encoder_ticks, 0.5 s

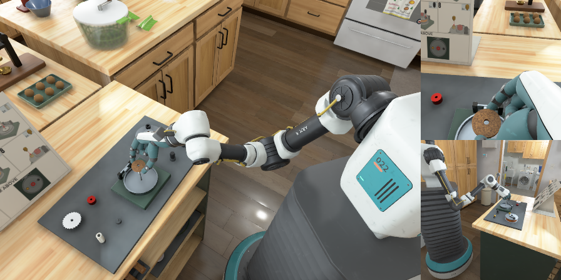R joints 13 17 116 -3 -83 74, 523 -339 115, 49 28 -82, 50 -87 0, 21, tips 15 21 124, 16 70 125, 6 45 63, -10 43 56, -22 42 51. Torso joints 365. Camera 505 149 798, -24 -59 -77, -95 31 6
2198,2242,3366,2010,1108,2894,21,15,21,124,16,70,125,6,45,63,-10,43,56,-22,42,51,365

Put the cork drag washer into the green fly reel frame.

2195,2235,3356,2004,1120,2892,6,17,36,121,17,56,122,6,44,63,-10,43,56,-21,41,52,365
